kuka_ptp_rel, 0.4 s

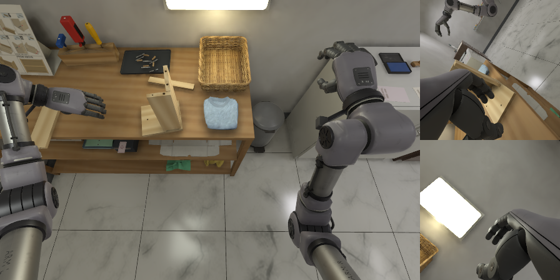R joints 23 9 131 6 -69 0, 581 -293 1170, 74 -4 -67, 67 9 73, 45, tips 15 17 124, 23 77 126, 5 77 125, -14 78 122, -34 78 110. L joints 44 35 69 75 -108 -97, 576 423 962, 29 -11 -95, 12 99 -8, 47, tips 15 -18 125, 23 -80 126, 5 -80 126, -14 -79 122, -35 -78 110. Torso joints 438. Base. Head 0 66. Camera 219 0 1528, 41 0 -91, 0 -100 0

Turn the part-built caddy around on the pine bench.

R: PTP_REL {A1 -0.07, A2 0.01, A3 0.07, A4 0.00, A5 -0.02, A6 0.02}
R: GRIP(45.6)
L: PTP_REL {A1 6.19, A2 -7.41, A3 4.27, A4 -2.69, A5 -0.26, A6 6.34}
L: GRIP(33.1)
L: SET_thumb({thumb_x 1.3, thumb_y -7.8, thumb_z -2.0})
L: SET_index({index_x -0.5, index_y 6.6, index_z -1.5})
L: SET_middle({middle_x 0.0, middle_y 3.4, middle_z -1.0})
L: SET_ring({ring_x -0.2, ring_y 2.5, ring_z 0.1})
L: SET_little({little_x 0.7, little_y 1.2, little_z 0.4})
